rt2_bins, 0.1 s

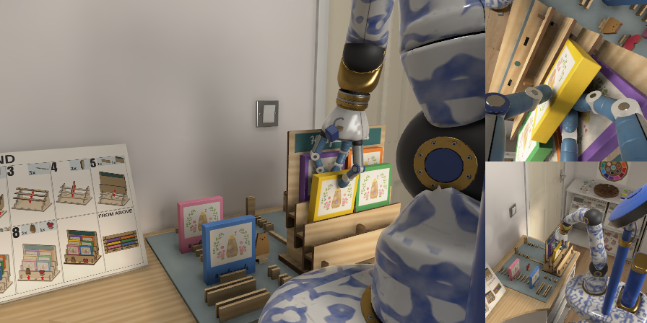R 405 -173 215, 25 0 -97, 97 -1 25, 20, tips 0 -27 146, 9 10 142, -9 10 142. Base. Camera -114 326 382, 86 -47 -19, -48 -88 -1

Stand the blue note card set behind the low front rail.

0 128 128 128 128 128 128 200 128 128 128 129 128 129 126 128 129 128 128 128
